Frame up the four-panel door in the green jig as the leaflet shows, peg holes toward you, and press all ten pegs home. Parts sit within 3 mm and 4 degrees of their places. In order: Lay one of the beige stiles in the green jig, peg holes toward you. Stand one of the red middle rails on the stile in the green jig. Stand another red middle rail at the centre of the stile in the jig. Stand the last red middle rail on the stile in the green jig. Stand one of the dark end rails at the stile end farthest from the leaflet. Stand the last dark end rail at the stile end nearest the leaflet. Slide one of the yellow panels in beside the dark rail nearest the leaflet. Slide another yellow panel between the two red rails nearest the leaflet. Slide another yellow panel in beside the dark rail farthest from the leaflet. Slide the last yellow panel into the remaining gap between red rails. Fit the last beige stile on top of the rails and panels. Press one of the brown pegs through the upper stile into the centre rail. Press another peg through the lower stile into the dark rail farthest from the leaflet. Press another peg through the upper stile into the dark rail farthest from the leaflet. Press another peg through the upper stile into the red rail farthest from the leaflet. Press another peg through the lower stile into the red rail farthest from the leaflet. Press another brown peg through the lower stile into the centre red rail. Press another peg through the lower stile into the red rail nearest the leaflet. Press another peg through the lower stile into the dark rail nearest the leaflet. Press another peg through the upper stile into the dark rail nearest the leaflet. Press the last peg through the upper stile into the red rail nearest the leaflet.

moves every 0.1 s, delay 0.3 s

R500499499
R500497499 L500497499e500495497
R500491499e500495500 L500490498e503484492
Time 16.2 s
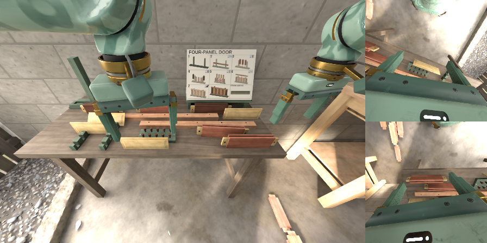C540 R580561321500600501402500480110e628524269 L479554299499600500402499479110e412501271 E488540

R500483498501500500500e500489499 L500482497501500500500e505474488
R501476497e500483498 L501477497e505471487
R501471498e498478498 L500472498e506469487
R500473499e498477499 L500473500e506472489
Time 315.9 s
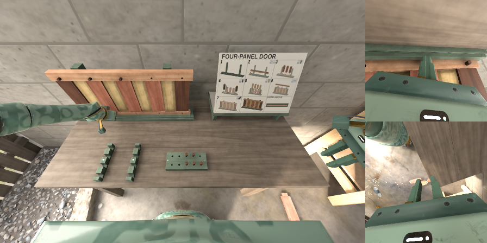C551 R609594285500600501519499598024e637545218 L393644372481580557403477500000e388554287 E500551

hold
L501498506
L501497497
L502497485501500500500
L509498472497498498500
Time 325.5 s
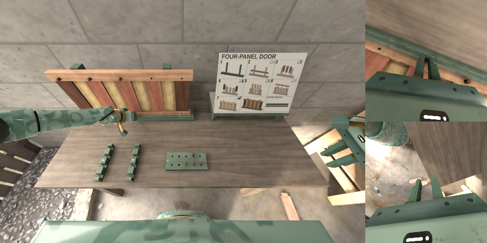C552 R609595285500600500519500598024e637545218 L428644368515579559402518501012e388558286 E500551

L500500506
L500499506
L500499506
L500499507
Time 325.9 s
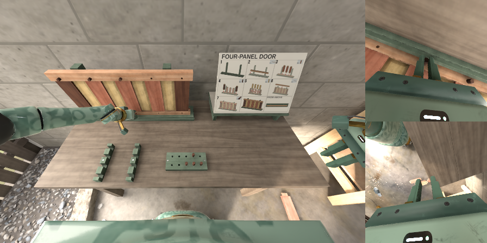C552 R609595285500600500519500598024e637545218 L429644370515579559402518501012e390558288 E500551

L500499506
hold
hold
L500500500500500500500
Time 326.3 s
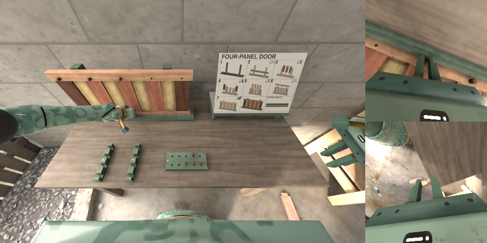C551 R609595285500600500519499598024e637545218 L429644373515579559402518500012e392558289 E500551

hold
hold
hold
L500500500
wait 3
L500500500500500500510
L500500500500500500508
hold
hold
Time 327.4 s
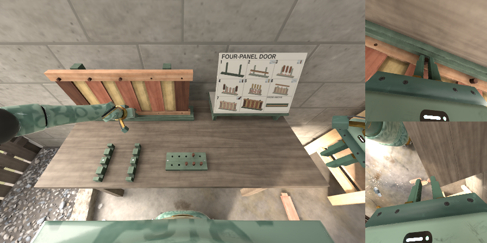C552 R609595285500600500519500598024e637545218 L429644373515579559402518501012e392558289 E500551

L500499499
L500500496
L500501492501500500500
L500501489
L500501489
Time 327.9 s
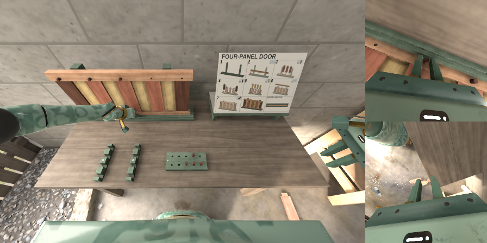C552 R609595285500600500519500598024e637545218 L429644373515579559402518501020e392558289 E500551

L500500493
hold
hold
L501500499500500500481
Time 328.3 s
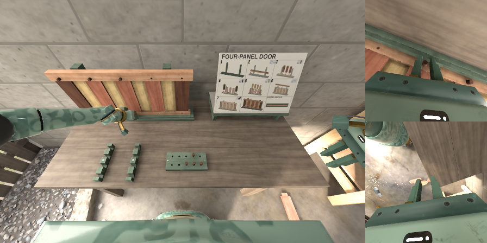C552 R609595285500600500519500598024e637545218 L429644369515579559402518501020e389559287 E500551

hold
hold
hold
L500499501
